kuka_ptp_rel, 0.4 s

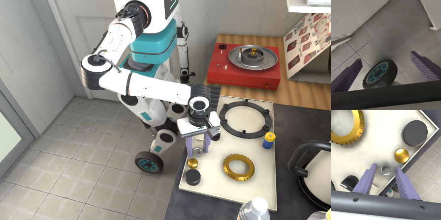R joints 93 88 -108 99 -92 75 -109, 370 -510 804, 0 0 -100, -86 -51 0, 49. L joints 7 19 -96 22 108 -6 50, 100 318 288, -2 -6 -100, 88 -48 1, 128. Torso joints 319. Base. Camera 463 -1016 1512, -27 67 -69, 95 30 -8

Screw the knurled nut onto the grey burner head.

R: PTP_REL {A1 -0.03, A2 0.00, A3 -0.01, A4 -0.04, A5 0.01, A6 -0.05, A7 -0.20}
R: GRIP(27.0)
L: PTP_REL {A1 0.01, A2 0.00, A3 -0.04, A4 0.01, A5 -0.01, A6 0.01, A7 0.05}
